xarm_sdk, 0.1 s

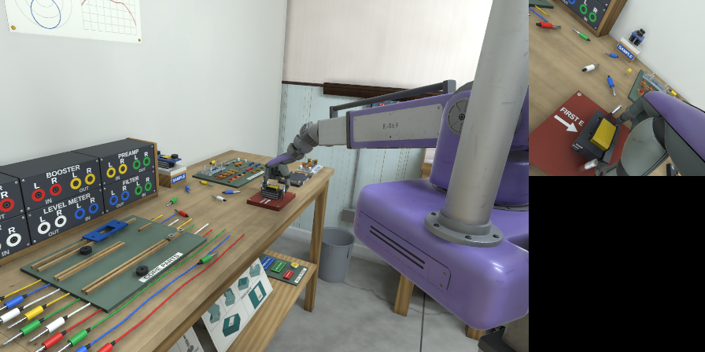R 714 88 46, -2 3 -100, 75 67 0, 38, tips 15 8 122, 15 86 123, 6 36 86, -9 31 78, -18 32 69. Base. Camera -312 568 466, 87 -37 -32, -38 -92 5
arm.set_servo_cartesian([714.4, 88.2, 45.8, 179.8, -2.2, 131.8])
arm.set_gripper_position(345)
arm.move_thumb(14.5, 8.3, 122.4)
arm.move_index(15.1, 86.3, 122.6)
arm.move_middle(6.4, 36.0, 86.2)
arm.move_ring(-8.7, 31.5, 78.0)
arm.move_little(-18.0, 31.8, 69.4)
base.move(0.0, 0.0, 0.0)

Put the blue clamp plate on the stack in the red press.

arm.set_servo_cartesian([716.7, 86.1, 57.7, 179.8, -2.2, 131.8])
arm.set_gripper_position(343)
arm.move_thumb(14.5, 8.1, 122.4)
arm.move_index(15.0, 85.7, 123.0)
arm.move_middle(6.3, 35.6, 85.7)
arm.move_ring(-8.8, 31.7, 77.9)
arm.move_little(-17.8, 32.5, 70.6)
base.move(0.0, 0.1, 0.0)
